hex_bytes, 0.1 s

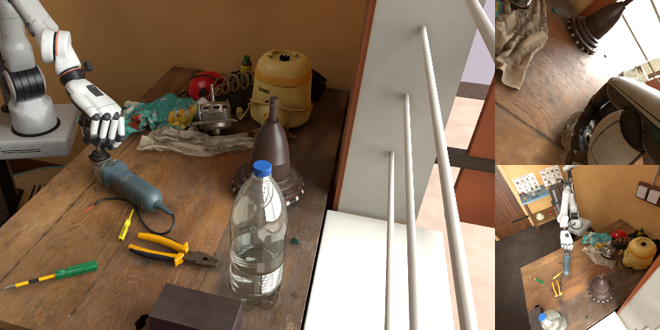R -378 685 1055, -11 96 -27, 94 1 -35, 0, tips 25 55 155, 26 77 157, 10 63 91, -14 58 82, -31 59 74. Base. Camera 1511, 2 56 83, 100 -3 0

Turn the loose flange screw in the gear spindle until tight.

8058047FC7C97FF74BFFF800800800800800800800800800800800800800800800800800800
